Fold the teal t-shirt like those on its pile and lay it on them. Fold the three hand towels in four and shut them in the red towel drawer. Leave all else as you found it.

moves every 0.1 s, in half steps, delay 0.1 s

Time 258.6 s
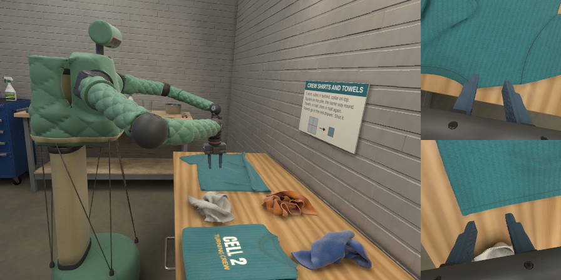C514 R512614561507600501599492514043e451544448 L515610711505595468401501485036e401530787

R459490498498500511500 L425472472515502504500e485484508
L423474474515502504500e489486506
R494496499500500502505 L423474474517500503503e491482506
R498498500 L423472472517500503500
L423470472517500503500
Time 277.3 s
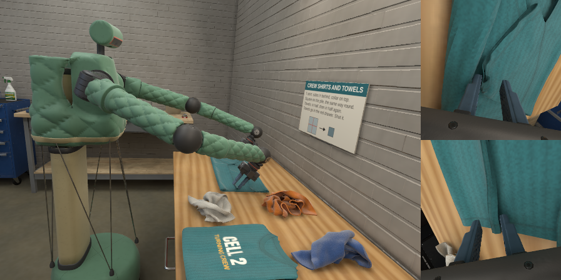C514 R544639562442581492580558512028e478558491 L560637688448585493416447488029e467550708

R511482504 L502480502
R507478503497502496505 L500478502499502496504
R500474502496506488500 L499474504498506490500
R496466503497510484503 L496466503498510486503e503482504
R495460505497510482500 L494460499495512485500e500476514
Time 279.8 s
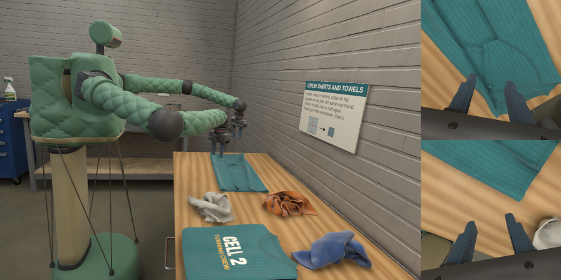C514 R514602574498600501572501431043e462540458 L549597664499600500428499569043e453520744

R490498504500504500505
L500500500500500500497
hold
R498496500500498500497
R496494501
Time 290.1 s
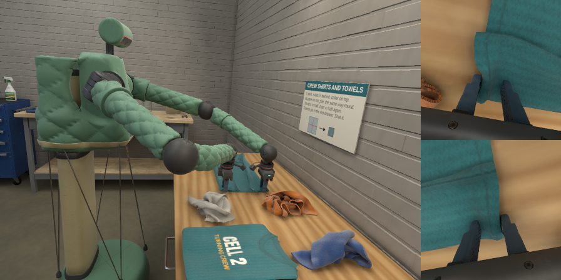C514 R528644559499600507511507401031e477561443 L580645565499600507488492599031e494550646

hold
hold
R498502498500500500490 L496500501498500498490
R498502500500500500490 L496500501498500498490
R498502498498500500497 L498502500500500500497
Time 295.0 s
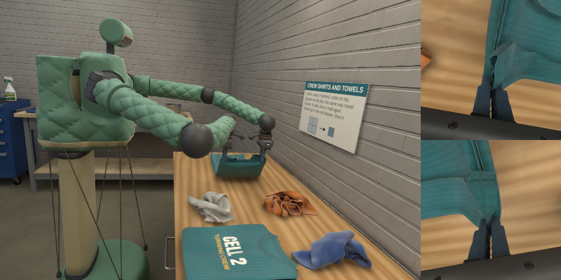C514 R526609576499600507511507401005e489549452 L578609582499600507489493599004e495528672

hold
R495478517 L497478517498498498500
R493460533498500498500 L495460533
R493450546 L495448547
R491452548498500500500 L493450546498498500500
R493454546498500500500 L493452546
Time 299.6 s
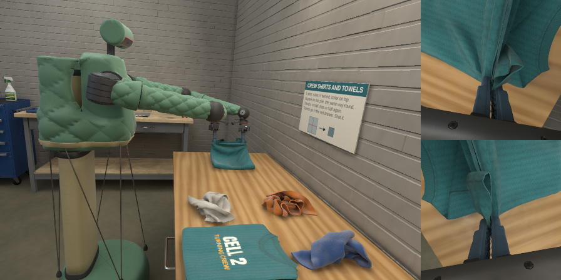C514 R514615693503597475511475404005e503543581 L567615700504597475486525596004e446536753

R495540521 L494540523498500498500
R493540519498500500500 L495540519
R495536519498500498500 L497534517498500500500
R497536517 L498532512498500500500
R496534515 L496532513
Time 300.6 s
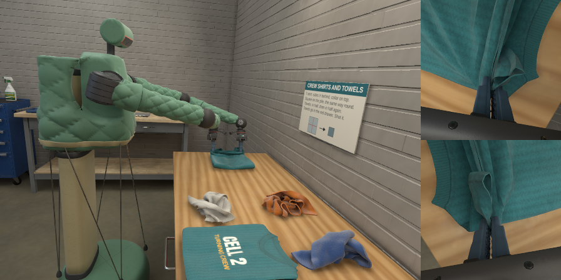C514 R513636703504596473510472405005e493555595 L566635710504596472486528595004e444545753

L498502500
hold
R497496496
hold
hold
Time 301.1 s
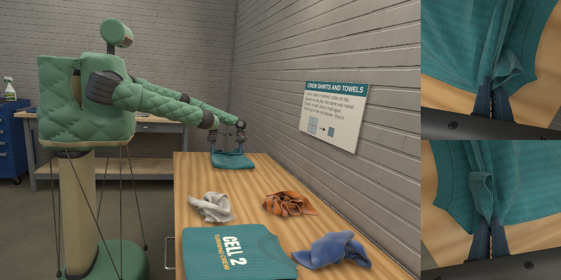C514 R513638704504596473510472404005e492556596 L566637710504596473486528595004e444546752

R497498496 L499496496
R499498494
R499496494 L499496496
hold
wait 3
R502498498 L504496499
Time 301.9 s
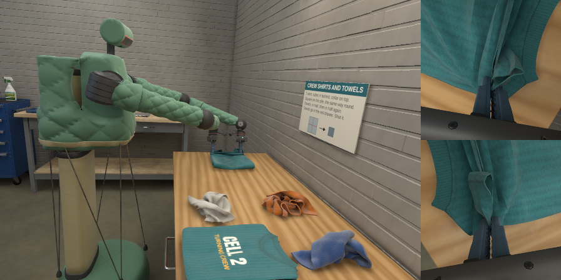C514 R513638704504596473510472404005e492556596 L566637710504596472486528595004e445546752

R506498499502498502500 L508498499502500500500
R508498501 L510500498504502499500
R508498501504498501500 L508500501504502499500
R504498501 L506498501504502499500e527504477
R502498502504498499517 L502498502504502499517
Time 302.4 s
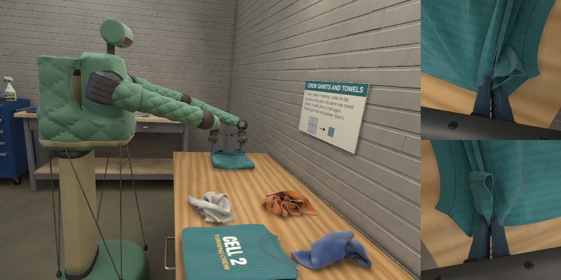C514 R515639704504597475512475404005e492556596 L568638711504597474487526596004e447546751

R499498506504498499500 L501496504504500499500
R498496511504500501538 L496498511504500501539
R495498517504500501500 L494496515504500501500
R495498519506500501522 L495496517506500501531
R495498517 L494498515
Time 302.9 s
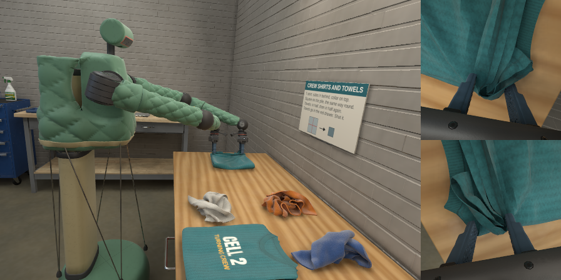C514 R515639708503598478513478403053e491557597 L568638713503597478487522597054e447545750

R498498511506500499500 L496498511506500501500
R497498505506500499500 L497498505
R498498498504500501500 L500496498504500499500
R498502498504500501500 L497500496504500499500
R498506498 L498504498
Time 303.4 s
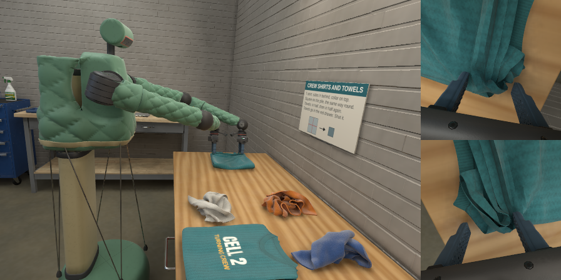C514 R515639710502598482513482402064e491557597 L568639716503598482487518598064e447544750

R497508496 L498508498
R497512496 L498512498502500502500
R498516498502500500500 L498516498
R498518498 L498518498502500500500
L498512498
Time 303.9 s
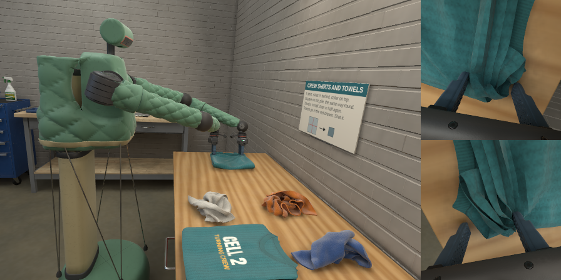C514 R515643710503599484513483402064e490559597 L568643716502599483487517598064e448546749

hold
hold
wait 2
L498500498500500500500
R499504496498500500493 L498502498500500500490
L499502496498500498490
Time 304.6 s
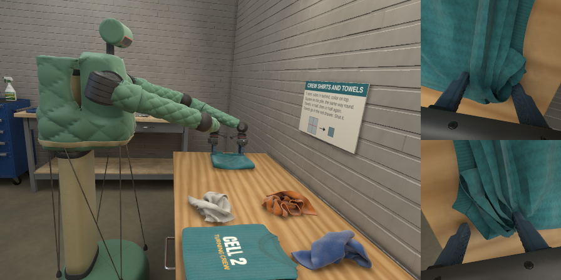C514 R515643710502599485513485402064e490560597 L568644716502599485487516598064e449546749

R499504494496500499490 L499502496496500499490
L499500496494500499494
R497504494494500499490 L497500496496500499490
R499504494494500499490 L499500494496500499492
R499504494496500499493 L499500494496500501490
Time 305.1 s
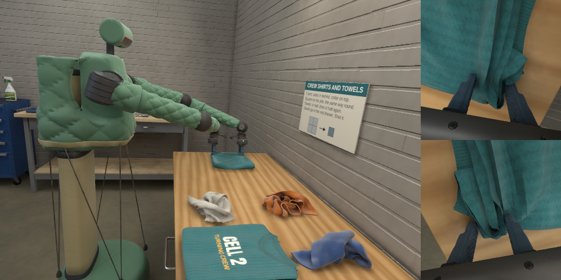C514 R515644710503598482513482402041e489560598 L568644716503598482487518598044e448547749

R499504494496500499500 L499500494496500499500
R499504494496500499492 L497500496496500499491
L497502496
R497504494498500500492 L498500498498500500493
R497504494496500501500 L497502496
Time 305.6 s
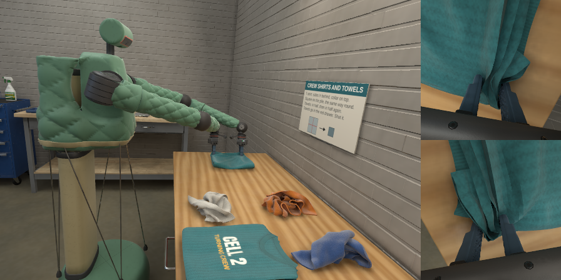C514 R515644710503598479513479403027e488559600 L568644715503598479487522597026e448548749

R497504496498500500490 L497502496498500498492
R497506496498500498500
R499508494498500498495 L498502498498500500495
hold
R499508494
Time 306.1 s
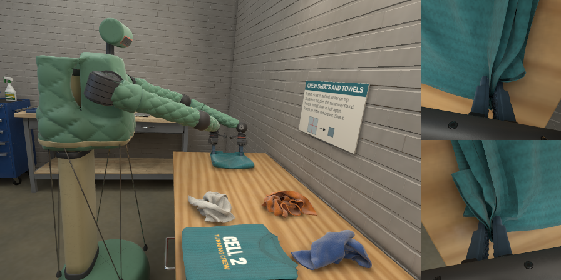C514 R515644710504597476513476404008e487559602 L568644715503597477488523596007e447549749

R499508494500500500500 L498502498500500500500
hold
hold
R499508496500500500500 L498502498500500500500
hold
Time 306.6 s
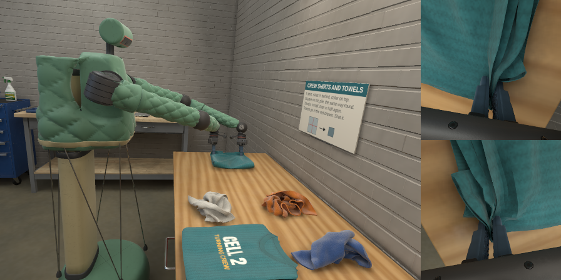C514 R515644710504597476513476404008e487559602 L568644715503597476488524596007e447549749

hold
hold
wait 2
R499492492 L499488496e514500488
R500476488 L499472492e511492492
R500466488 L500460490e507488495
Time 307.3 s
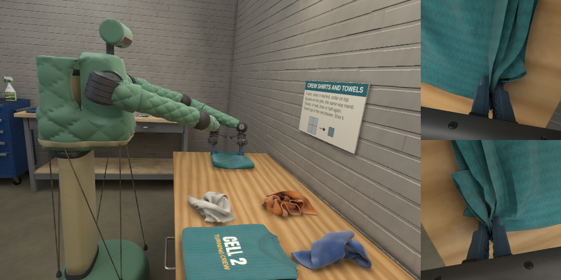C514 R515642709504597475513475404007e487559602 L568643714503597476488525596007e448549749

R498458488 L498456490
R496454488 L498452490
R496454488 L496454488
R498458490 L496458490
R499458492 L500458490
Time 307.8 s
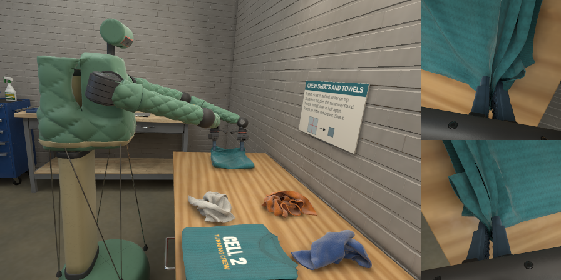C514 R515633707504597476513476404007e492554597 L568633712503597476488524596007e446543751

R500460490 L501458492
R498462490 L501462492e513490490
R499474492 L499474494
hold
hold
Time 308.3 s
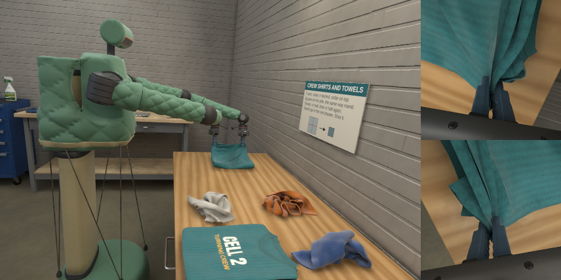C514 R516625705504597476513476404007e495549594 L569625711503597476488524596007e446539753

hold
hold
hold
R498510498 L497508496
R498522502 L495522497502500500500
R497530505502500502500 L496532499504500499500
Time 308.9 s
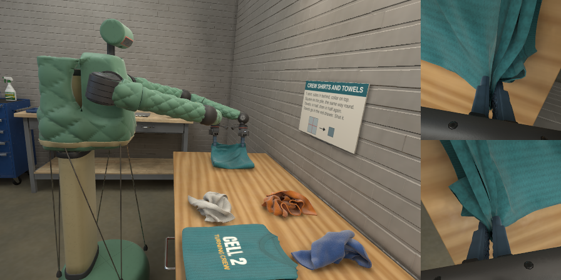C514 R516626705504597476513476404007e495550594 L569626711503597476488524596007e446539752

R497530505 L496530501506500499500
R496530503502500500500 L496528499
R496528503502500500500 L495528497504500501500
R496528503504500499500 L498528498504500501500
R496530503 L498528498504500501500
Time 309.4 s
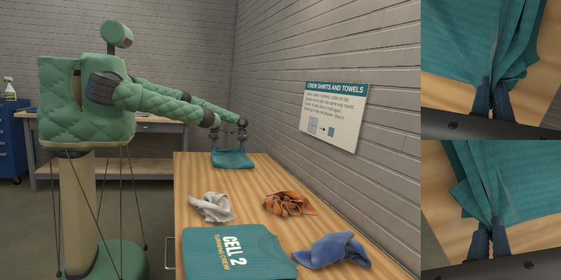C514 R515634707503597477513477404007e492554596 L568635711503598479488521597007e447543751

R496530503502500500500 L498528498504498499500
R496526503502500500500 L496526499504498499500e523520476
R498516500 L496516499
hold
hold
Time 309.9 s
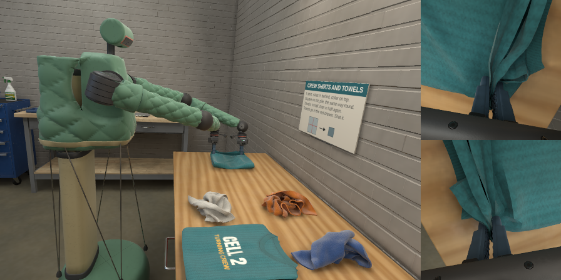C514 R515642708503598479513479403007e490558598 L568642711503598482487518597007e449545749

hold
hold
hold
L499496496
R497498494 L499496494 B500501500
R499498492 L499496492 B500502500
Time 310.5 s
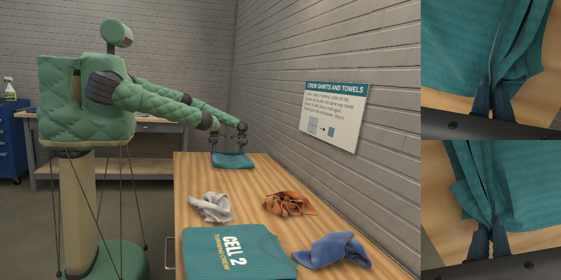C514 R515642708503598479513479403007e490558598 L568642711503598482487518597007e449546749

R498498490 L499496492 B500503500
R498496490 L498496490 B500504500
R500496488 L500496488 B500505500
R500498486 L500496486 B500506500
R499498484 L499496484 B500507500
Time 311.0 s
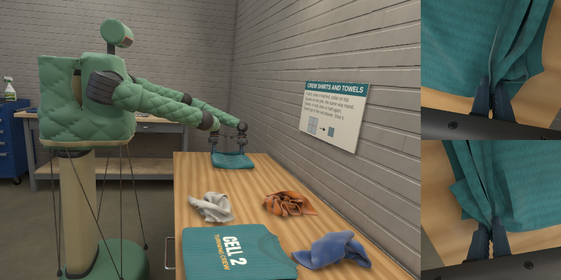C514 R515642708503598479513479403007e491558597 L568642711503598482487518597007e449546750

R499498482 L499496482 B500508500
R501498480 L501498482 B500508500
R501498480 L501496480 B501509500
R500496478 L500496478 B501510500
R502498477 L502496477 B500510500
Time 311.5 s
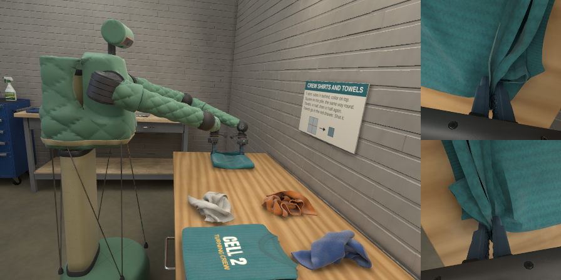C514 R515642708503598479513479403007e493558597 L568642711503598482487518597007e450546753

R502498475 L502498477 B500511500
R500496474 L500494476e523508478 B500512500
R501496471 L502496473e524506476 B500513500
R501498471 L501496471 B500513500
R503498469 L501496469 B500514500
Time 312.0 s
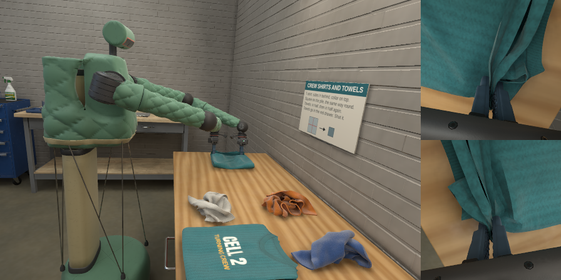C514 R515642708503598479513479403007e496558596 L568642711503598482487518598007e451546757

R501498469 L501496469 B500514500
R503496467 L503496467 B500515500
R501498467 L503496467 B501515500
R503498465 L503496467 B501516500
R503498465 L503498465 B500517500
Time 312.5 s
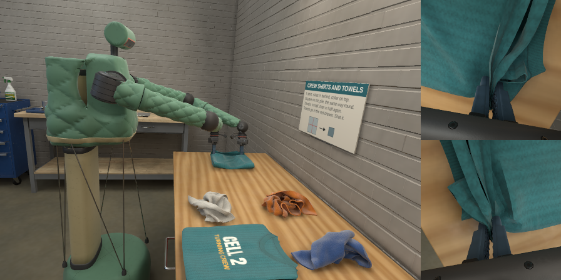C514 R515642708503598479513479403007e498558596 L568642711503598482487518598007e453546762

R502498463 L502498463 B500517500
R503498465 L501496465 B500517500
R502496463 L502496463e527508469 B500517500
R504498461 L502496463 B500517500
R502498461 L504496461 B500518500
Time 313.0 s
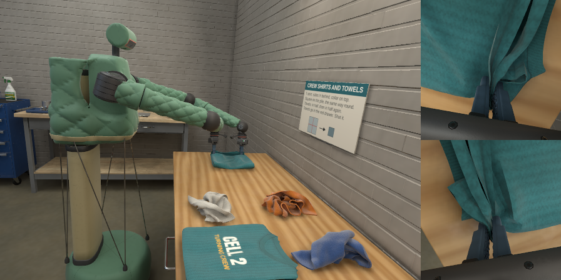C514 R515642707503598479513479403007e500558596 L568642710503598482487518598007e455547767

R504498461 L504496463 B501518500
R502498463 L502496463 B501518500
R504498461 L504496463 B500519500
R502498461 L504498461 B500519500
R502496461 L502496461 B500518500
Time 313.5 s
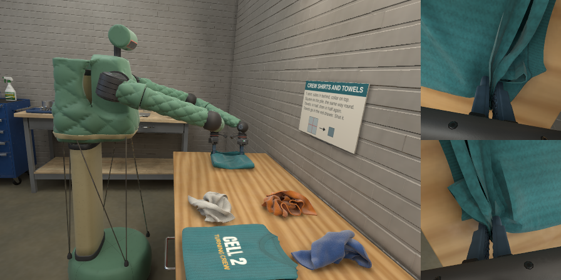C514 R515642707503598479513479403007e502557596 L568642710503598482487518598007e457547772

R504498463 L502496461e527508465 B500518500
R504498463 L504496461 B500518500
R504498461 L504494461 B500518500
R502498463 L503498465 B500518500
R502496463 L503496465 B501518500
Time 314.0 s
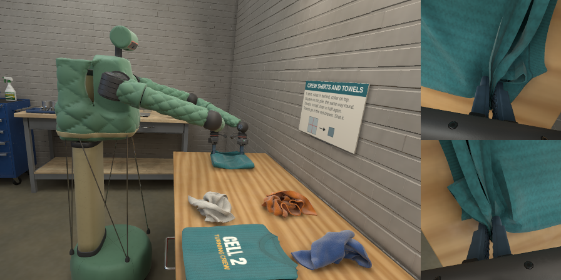C514 R515642707503598479513479403007e502557596 L568642710503598482487518598007e460548777

R503496465 L502496463 B501517500
R503498465 L503498465 B500516500
R504498463 L502498463 B500517500
R503496465 L501496465 B500516500
R503498467 L503496467e523508464 B500516500
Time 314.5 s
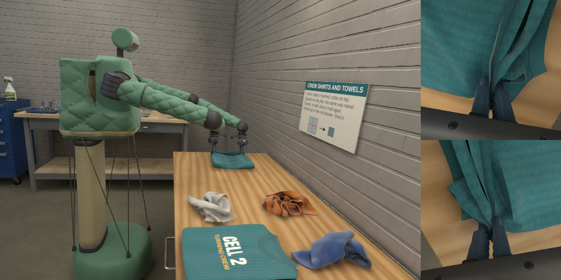C514 R515642707503598479513479403007e503556596 L568642710503598482487518598007e462549782

R501498469 L503496469 B500515500
R503498469 L503494469 B500515500
R503498469 L501498469 B500514500
R501498471 L501496471 B501514500
R501498471 L502496473 B501513500
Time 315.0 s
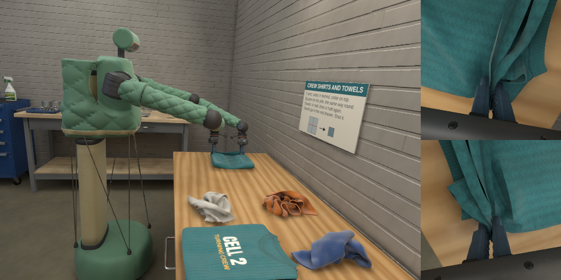C514 R515642707503598479513479403007e502555597 L568642710503598482487518597007e464549785

R502498473 L502498475 B500512500
R500498476 L500498476 B500511500
R500496476 L500496474 B500511500
R500498478 L500496476 B500511499
R501498480 L501498480 B500510500
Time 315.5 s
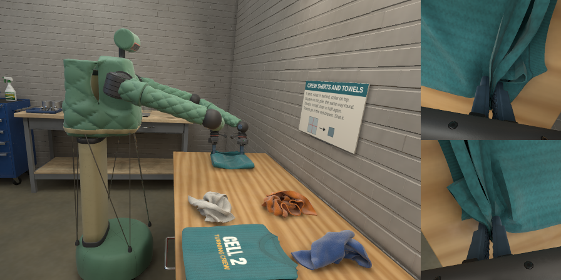C514 R515642707503598479513479403007e502555597 L568642710503598482487518598007e465549787

R501498482 L501496482 B500508500
R501498482 L499496484e518506471 B500507500
R499498482 L499496482 B500507500
R499498484 L500496486 B500507500
R498498488 L500496488 B500506500
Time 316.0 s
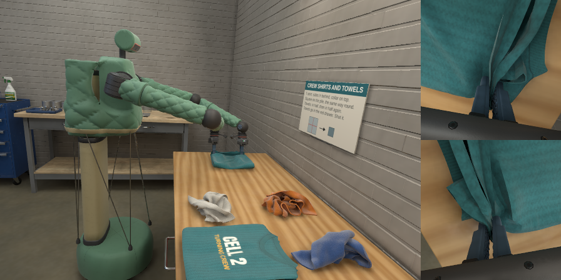C514 R515642707503598479513479403007e501555597 L568642710503598482487518598007e466549789

R498498490 L500496490 B500505500
R499498492 B500504500
R501498492 L499498494
L499496494 B500501500
hold
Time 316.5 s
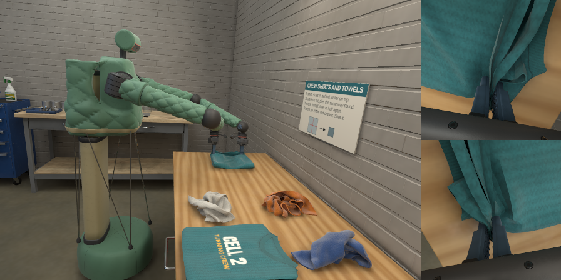C514 R515642707503598479513479403007e501555597 L568642710503598482487518597007e467549790

L498496498
hold
hold
hold
L498502498502500500500
L497506496504500501500
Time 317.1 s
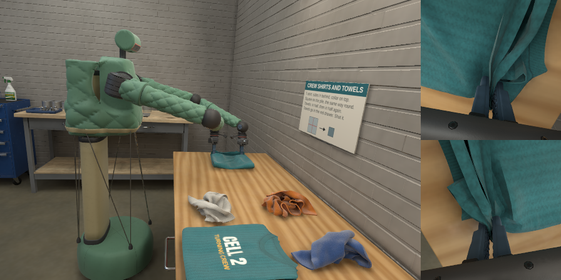C514 R515642707503598479513479403007e501555597 L568642710503598482487518598007e467549790

L497508496506500501500
R498500498 L498504498506500501500
L498504500
R498500500 L498504502
R499498504498498500500 L497502505
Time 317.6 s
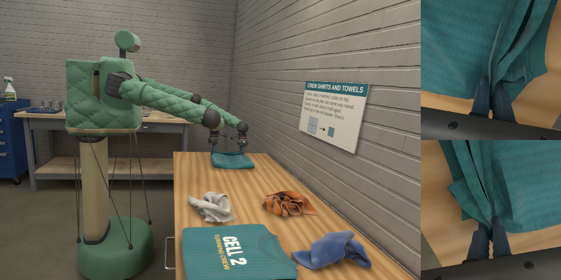C514 R515642707503598479513479403007e501555597 L568643710502599486487514598007e468549788

R497498509 L495502509
R496498515498500498500 L494502513
R495498517 L495502517
R493498519 L493502521
R495498521498500500500 L494502525
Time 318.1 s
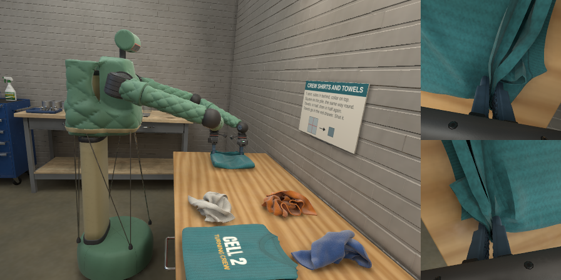C514 R515642710504597477513477404007e501555601 L568643712502599486487514598007e467549790

R494498525 L494502527
R493498532498500500500 L493502530502500500500
R493498532498500498500 L491502534e496506503
R494498535 L492502538e495504505
R492498538 L490502540e497506505
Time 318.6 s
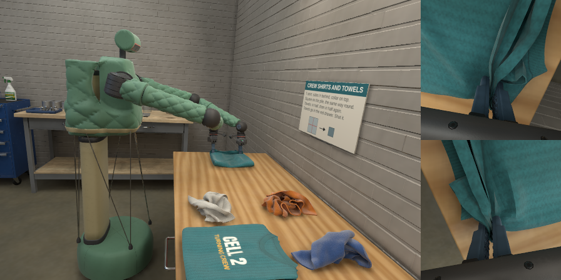C514 R514642717504597475513475404007e501555609 L566643720502599486487514598007e464549795

R492498540498500500500 L490502540
R493498544 L491502546
R491498546 L490502548
R490498548498500498500 L490502550
R491496546 L490502550
